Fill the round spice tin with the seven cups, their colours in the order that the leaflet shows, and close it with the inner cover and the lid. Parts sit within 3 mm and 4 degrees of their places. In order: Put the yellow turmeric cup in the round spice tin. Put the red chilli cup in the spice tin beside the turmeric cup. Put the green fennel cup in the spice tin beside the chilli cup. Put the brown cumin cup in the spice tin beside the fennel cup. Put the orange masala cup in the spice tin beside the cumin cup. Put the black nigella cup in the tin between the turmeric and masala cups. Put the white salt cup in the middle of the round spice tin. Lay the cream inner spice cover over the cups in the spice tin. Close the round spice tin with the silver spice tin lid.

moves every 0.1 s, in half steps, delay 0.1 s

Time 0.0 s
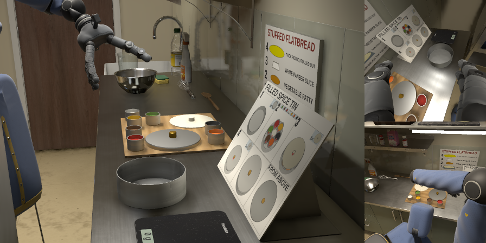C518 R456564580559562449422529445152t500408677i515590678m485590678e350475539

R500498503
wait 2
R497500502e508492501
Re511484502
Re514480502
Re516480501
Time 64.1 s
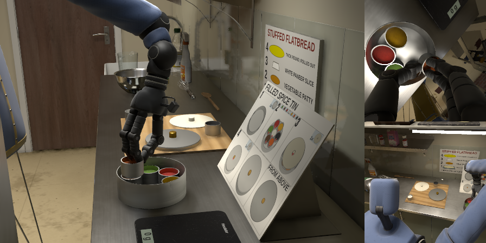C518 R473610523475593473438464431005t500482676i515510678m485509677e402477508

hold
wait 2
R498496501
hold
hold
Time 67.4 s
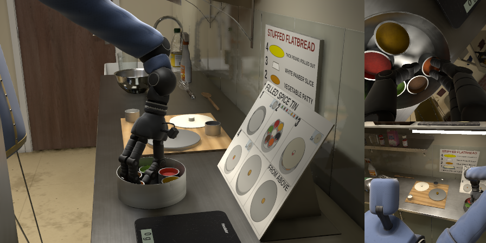C518 R472627522476593473437464431022t500477677i515521678m485521678e408486503

R500446507500502500500e485476514
R505426516500508497500e483470518
R515428536501524494500
R530450565500546490500
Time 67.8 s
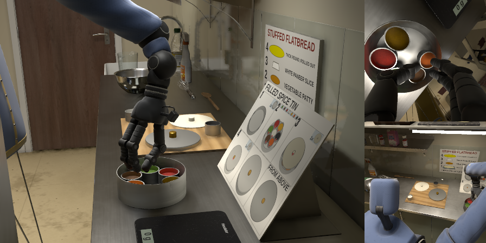C518 R474613526477594476430467437021t500478676i515521678m485521678e404480507

R541476584500562487500
R545490592503568488500
R543496593506570488500
R542498594510570487500
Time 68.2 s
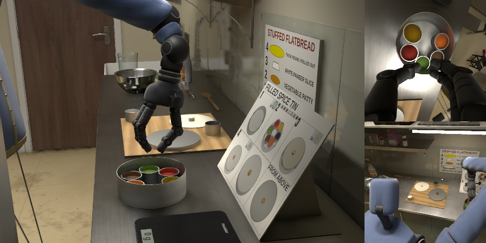C518 R484610546477597489405475479021t500478676i515521678m485521678e411486507

R540498592513570487500e523554467
R539498591516570491500e521558464
R542498594517570492500e522564460
R542500594518572494500e523570457
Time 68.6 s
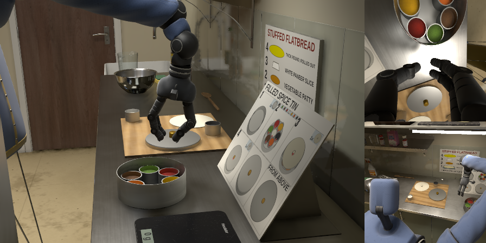C518 R494610567484598509406482529021t500478676i515521678m485521678e415497501

R543500593520572497500e522572460
R540500592522570499500
R540500592518570501500
R542500594518570504500
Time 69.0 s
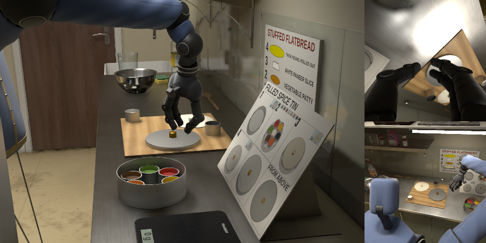C518 R504610587494596528434476571021t500478676i515521678m485521678e421511496

R541500597516570505500
R538500596516568508500e533556510
R540500598514568509500e537548525
R540498598510568510500e540544540
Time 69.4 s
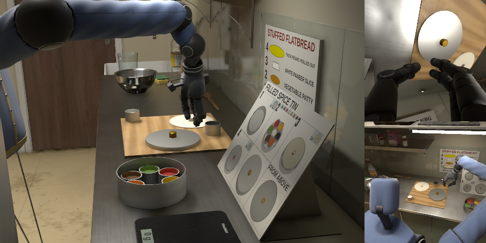C518 R513610608506593538480464591021t500478676i515521678m485521678e429522500

R540500598508568511500e544538554
R540504598506568511500e546530570
R538514592501562512500e546526580
R532530581500554510500e545530582
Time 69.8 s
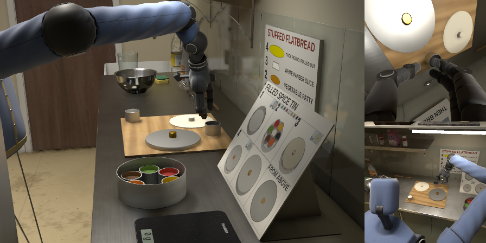C518 R523611629515592535530462587021t500478676i515521678m485521678e439527516

R522538559499540506500e532530559
R509542528498520501500
R500530507
hold
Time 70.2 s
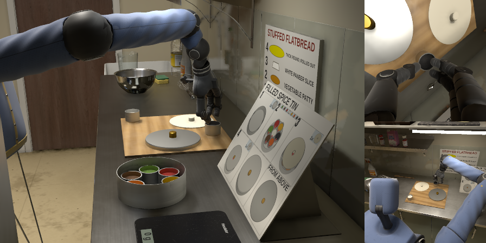C518 R526620636518593531547464581021t500478676i515521678m485521678e443532524

hold
hold
R498500504500500500500
hold
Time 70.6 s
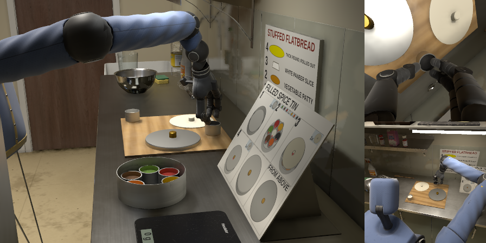C518 R526620637518593531547464581021t500478676i515521678m485521678e443533524

hold
R500498503
hold
hold
hold
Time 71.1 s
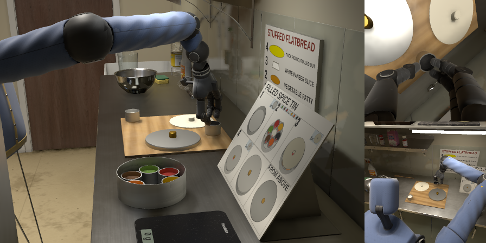C518 R526620637518593531547464580021t500478676i515521678m485521678e443533524

R497510500
R496520498
R497524500
R498522501
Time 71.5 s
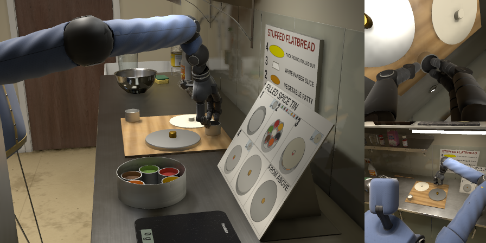C518 R526624636518593531547464580021t500478676i515521678m485521678e444535523

R497516502
R497510502
hold
hold
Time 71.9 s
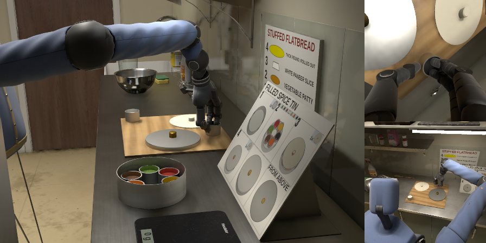C518 R526627636518593531547464580021t500478676i515521678m485521678e444537523

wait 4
R498496504
hold
hold
hold
Rt500504500i500495500m500496500
hold
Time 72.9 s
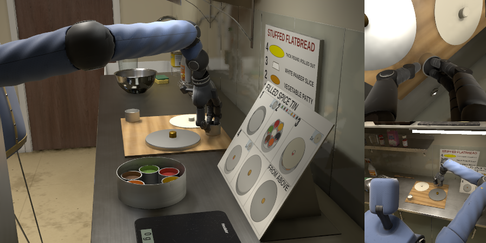C518 R526627636518593531547464580021t500478676i515521678m485521678e444537523

Rt500504500i500495500m500496500
Rt500499500i500494500m500496500
Rt500499500m500496501
Ri500493499m500496500
Ri500493499m500495500
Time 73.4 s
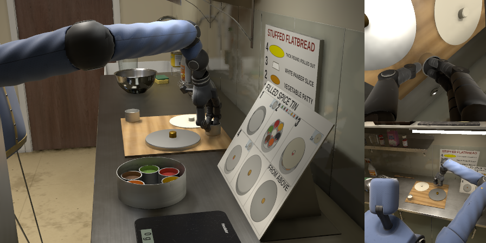C518 R526626636518593532547463580013t500479677i515516679m485514678e444537523

Ri500493499m500495500
Ri500494499m500495500
Ri500494499m500494500
Rt500505498i500496498m500496498
Rt500509497i500494497m500494497
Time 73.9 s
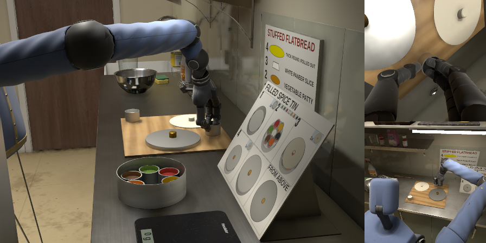C518 R526626636519593532547463580009t500479677i515510678m485511679e444537523

Rt500513495i500492496m500492495
hold
R498494501m500492497
R498478501
R496452501500498500500i500492497e494474502
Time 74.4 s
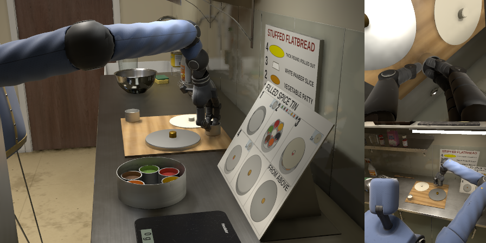C518 R526626636518593532547464580006t500481676i515510678m485510677e444536523

R494426495500494500500e487458500
R488418474500478500500e481456485
R479430446500452500500e476460468
R475450424500434500500e474464462
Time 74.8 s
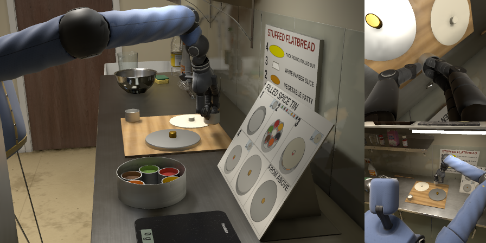C518 R524611632514593534536463586006t500481676i515510678m485510678e439526519

R473472418500426500500e477468473
R473488418500424503500e482468489
R471494419500424503500e486462505
R471498419498426501500e487454520
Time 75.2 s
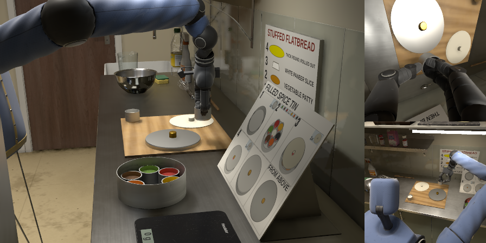C518 R518606614494593537484463592006t500481676i515510678m485510678e434517514

R471498419498426501500e491448537
R471496419498426501500e493442553
R471496422498428501500e494436568
R471498422497428500500
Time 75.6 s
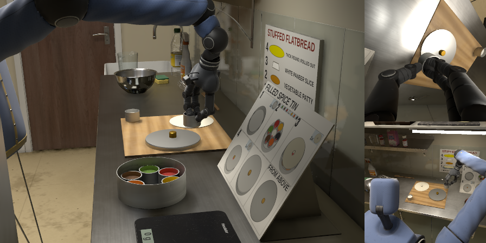C518 R511606595476593528438463569006t500481676i515510678m485510678e430505521

R471498422497426500500
R468498419497424500500
R468498419497424500500
R468498419496424501500
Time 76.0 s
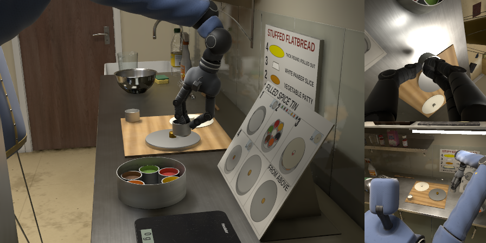C518 R504606576465593511410464524006t500481676i515510678m485510678e426490536

R469498423496428501500e491470554
R469496426497432500500e495490514
R468500421497428500500e490488493
R465498418497424500500e479480483
